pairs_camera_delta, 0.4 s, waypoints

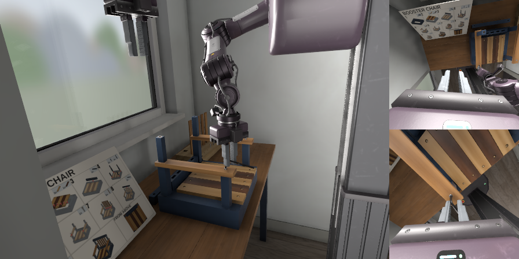R 111 100 718, 7 95 29, 88 -20 43, 15. L -129 -180 524, 7 96 29, 61 -27 74, 20. Base. Camera 546, -7 -96 -29

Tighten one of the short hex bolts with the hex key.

R: position x=-1 y=+1 z=-4 rotation rx=+0.8 ry=+13.3 rz=+4.1 grip=-1 | L: position x=+0 y=+0 z=+0 rotation rx=+0.2 ry=+0.3 rz=-0.4 | base forward=+1 left=-1 turn_left=+0.0
